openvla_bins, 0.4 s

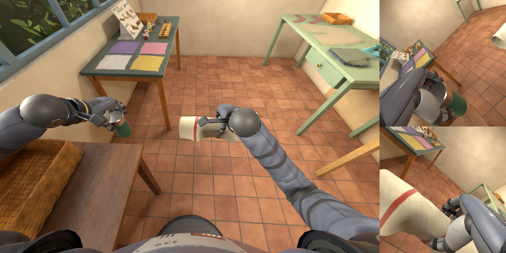R 122 -12 582, 1 47 88, 0 -88 47, 52, tips 15 8 124, 21 75 126, 3 75 126, -13 72 121, -28 69 109. L -258 -20 523, 4 50 86, -26 84 -48, 48, tips 15 -14 125, 21 -76 125, 4 -76 125, -13 -70 122, -27 -72 109. Base. Head 0 52. Camera 664, 0 -62 -79

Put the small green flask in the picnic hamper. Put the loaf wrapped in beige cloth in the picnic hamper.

128 128 128 128 128 128 100 128 128 128 128 128 128 128 128 128 128 128 128 128 128 128 128 128 128 128 128 128 88 128 128 128 128 128 128 128 128 128 128 128 128 128 128 128 131 128 138 128 128
